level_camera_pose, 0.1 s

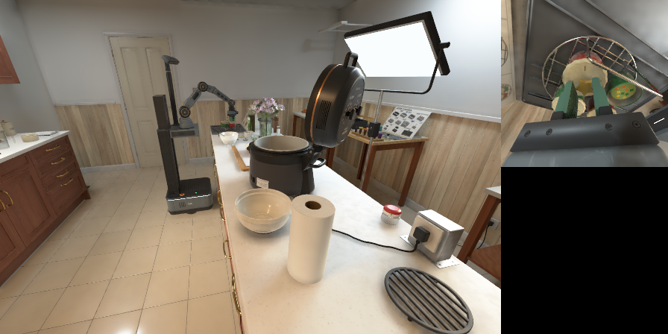R -212 443 2374, 0 100 0, -64 0 -77, 26. Base. Camera 545, 0 40 92, 100 1 0
R447611843500600500436500423026 B500500500

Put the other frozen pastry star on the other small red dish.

R447613844500600500436500423024
